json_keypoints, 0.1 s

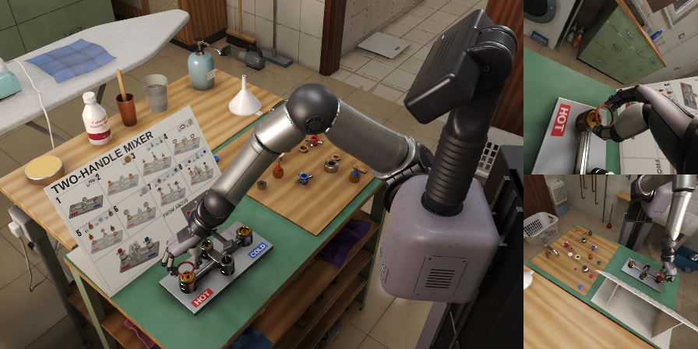R 543 -52 88, 0 0 -100, 93 37 0, 35, tips 13 15 104, 20 63 105, 5 63 105, -8 35 49. Base. Camera 302 625 1000, 7 -74 -67, -100 -9 -1
{"arm": {"points": [543.1, -52.8, 208.2, 517.2, -62.5, 88.2, 568.7, -42.0, 88.2], "thumb": [13.0, 14.9, 104.5], "index": [19.7, 62.7, 105.2], "middle": [5.0, 63.1, 104.7], "ring": [-8.4, 35.1, 48.8]}, "base": [0.0, 0.0, 0.000]}

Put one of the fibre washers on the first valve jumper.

{"arm": {"points": [542.6, -52.5, 201.9, 523.7, -59.5, 81.8, 561.3, -44.5, 81.9], "thumb": [13.7, 22.5, 103.6], "index": [19.1, 58.4, 104.6], "middle": [5.2, 59.9, 104.0], "ring": [-8.4, 35.1, 48.7]}, "base": [-0.2, -0.1, 0.000]}
